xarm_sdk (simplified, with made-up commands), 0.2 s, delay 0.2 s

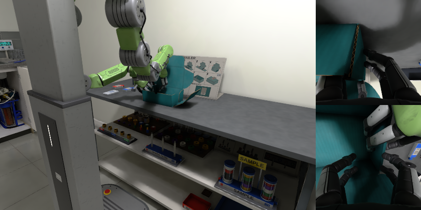R 575 49 82, 7 33 -94, -10 94 32, 59, tips 18 -36 146, 18 40 146, -18 37 146, -18 -36 146. L 535 103 35, 59 0 -81, 0 100 0, 8, tips 18 -6 143, 18 -30 146, -18 -27 146, -18 -5 144. Base. Camera -468 -758 421, 75 57 -34, 61 -79 0
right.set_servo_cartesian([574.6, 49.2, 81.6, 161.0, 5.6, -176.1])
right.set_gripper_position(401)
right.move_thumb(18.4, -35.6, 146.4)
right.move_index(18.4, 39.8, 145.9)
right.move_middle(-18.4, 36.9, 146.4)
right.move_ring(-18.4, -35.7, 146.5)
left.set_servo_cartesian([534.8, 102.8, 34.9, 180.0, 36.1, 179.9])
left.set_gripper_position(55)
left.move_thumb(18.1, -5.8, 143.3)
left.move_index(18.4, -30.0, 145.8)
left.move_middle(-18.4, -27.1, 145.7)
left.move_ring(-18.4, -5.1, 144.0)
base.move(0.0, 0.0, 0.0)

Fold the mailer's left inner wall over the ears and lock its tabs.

right.set_servo_cartesian([572.8, 45.5, 57.3, 162.0, 5.2, -176.2])
right.set_gripper_position(335)
right.move_thumb(18.4, -34.9, 146.4)
right.move_index(18.4, 31.6, 146.4)
right.move_middle(-18.4, 34.6, 146.0)
right.move_ring(-18.4, -35.7, 146.4)
left.set_servo_cartesian([534.5, 103.0, 31.6, 179.9, 35.8, 179.9])
left.set_gripper_position(36)
left.move_thumb(18.1, -6.4, 142.9)
left.move_index(18.4, -28.0, 145.8)
left.move_middle(-18.4, -25.5, 145.7)
left.move_ring(-18.4, -6.6, 143.2)
